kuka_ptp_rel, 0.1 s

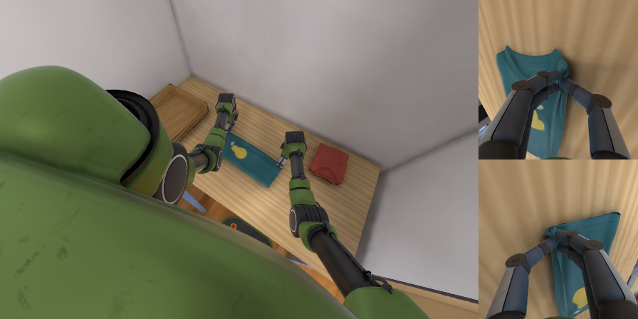R joints -30 27 64 -10 -76 -144, 537 56 29, -37 3 -93, -93 7 37, 0, tips 0 -10 145, 12 3 146, -12 3 147. L joints 23 26 65 8 -75 152, 564 436 30, -37 3 -93, 92 -7 -38, 0, tips 0 11 145, 12 -4 147, -12 -4 146. Torso joints 671. Base. Camera 88 37 857, 38 25 -89, 55 -84 0

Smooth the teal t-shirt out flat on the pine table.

R: SET_thumb({thumb_x 0.0, thumb_y -2.3, thumb_z 1.4})
R: SET_index({index_x 0.0, index_y 2.1, index_z 1.2})
R: SET_middle({middle_x 0.0, middle_y 2.1, middle_z 1.3})
L: PTP_REL {A1 -0.01, A2 0.04, A3 -0.12, A4 0.00, A5 0.07, A6 -0.01}
L: SET_thumb({thumb_x 0.0, thumb_y 2.1, thumb_z 0.8})
L: SET_index({index_x 0.0, index_y -2.7, index_z 1.2})
L: SET_middle({middle_x 0.0, middle_y -1.8, middle_z 0.8})
